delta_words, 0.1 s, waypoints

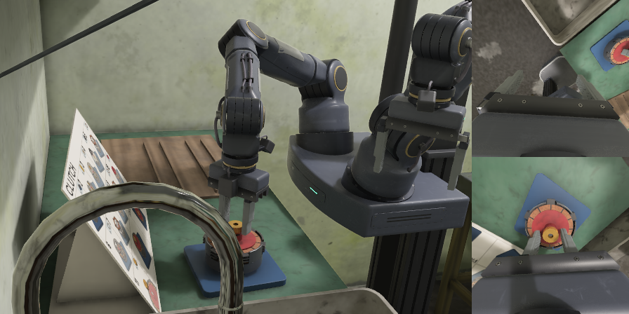R 28 507 926, 0 100 0, 83 0 -55, 41. L 318 331 812, 0 100 0, -88 0 48, 110. Base. Camera 611, 2 37 93, 100 -6 0

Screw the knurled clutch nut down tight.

R right 0 tipaway 0 L right 0 cw 1 B501500500
